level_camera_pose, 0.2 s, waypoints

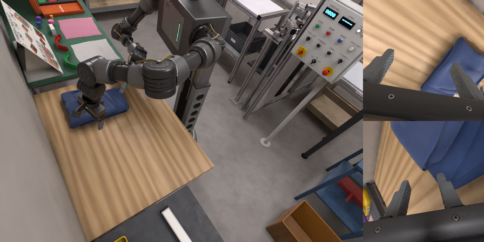R -182 916 865, -36 69 -63, -1 67 74, 45. L -252 785 551, -15 99 3, -78 -13 61, 94. Base. Camera 1048, 14 79 60, 98 -18 0
R454729466464569437499567574045 L437696388485599503422487561094 B500500500

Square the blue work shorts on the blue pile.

R454728466461571441493561579051 L434698392485599503426487566091
